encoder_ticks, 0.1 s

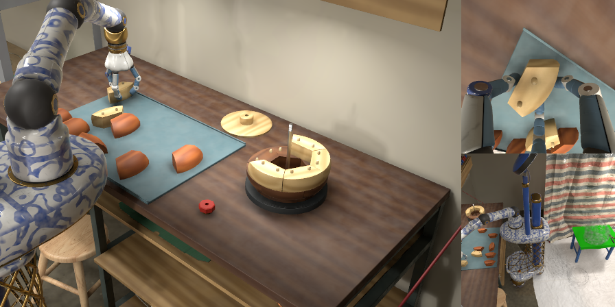R joints -43 68 -17 52 17 62 116, 581 362 38, 0 0 -100, 4 -100 0, 54, tips 0 -40 146, 26 18 145, -27 19 145. Torso joints 578. Base. Camera -466 -1073 918, 63 56 -54, 67 -74 1
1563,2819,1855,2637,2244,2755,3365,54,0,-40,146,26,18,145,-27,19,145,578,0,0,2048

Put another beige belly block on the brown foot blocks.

1561,2788,1852,2646,2240,2778,3366,39,0,-22,142,18,6,142,-19,5,141,578,0,0,2048
